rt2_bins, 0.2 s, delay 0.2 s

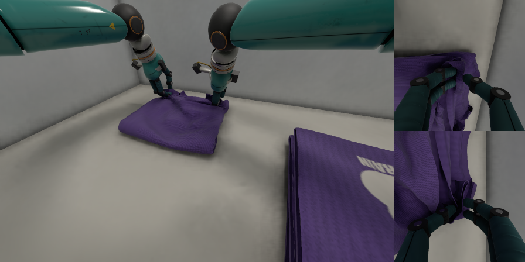R 644 16 52, 56 2 -83, 81 -18 55, 12, tips 0 -15 145, 12 14 146, -12 14 146. L 681 216 52, 47 -14 -87, 86 -17 49, 11, tips 0 15 145, 12 -14 147, -12 -14 146. Base. Head 10 38. Camera 193 15 247, 78 14 -62, 17 -99 0

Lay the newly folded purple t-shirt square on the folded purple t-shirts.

0 130 128 129 128 128 128 202 128 125 128 128 129 128 128 131 128 129 128 129 128 128 128 205 128 129 128 128 126 128 128 126 128 128 128 128 128 128
